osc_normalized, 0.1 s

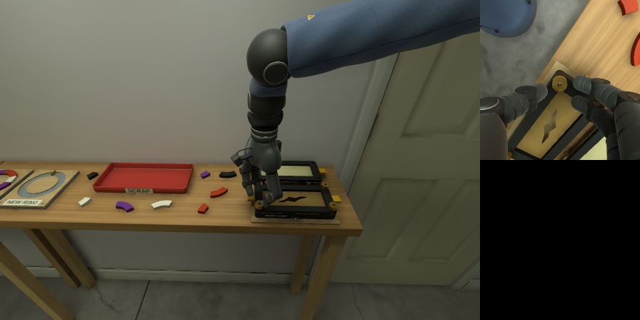R 607 -39 973, -1 0 -100, 85 52 -1, 33, tips 0 -29 177, 15 27 178, -15 27 178. Base. Head 2 35. Camera 145 -1 1413, 82 3 -58, 3 -100 0

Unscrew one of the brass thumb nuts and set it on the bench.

[-0.004, 0.002, -0.045, 0.000, 0.000, 0.000, 0.56, 0.000, 0.000, 0.000, 0.000, 0.000, 0.000, 0.000, 0.000, 0.000, 0.000, 0.000, 0.000, 0.000, 0.000]
